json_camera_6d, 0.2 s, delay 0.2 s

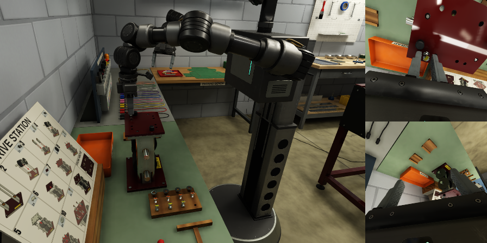R -119 -321 1285, -18 98 -3, 95 17 -26, 100. L -209 -46 898, -4 90 43, 31 42 -85, 21. Camera 1394, 4 -90 -43
{"right": {"position": [-0.119, -0.321, 1.285], "rotation": [0.255, 0.074, 0.964, 0.949, 0.170, -0.264], "gripper": 0.100}, "left": {"position": [-0.209, -0.046, 0.898], "rotation": [0.950, -0.099, 0.295, 0.308, 0.422, -0.853], "gripper": 0.021}}

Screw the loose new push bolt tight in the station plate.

{"right": {"position": [-0.119, -0.321, 1.285], "rotation": [0.255, 0.074, 0.964, 0.949, 0.170, -0.265], "gripper": 0.100}, "left": {"position": [-0.209, -0.046, 0.899], "rotation": [0.938, -0.115, 0.328, 0.345, 0.419, -0.840], "gripper": 0.008}}
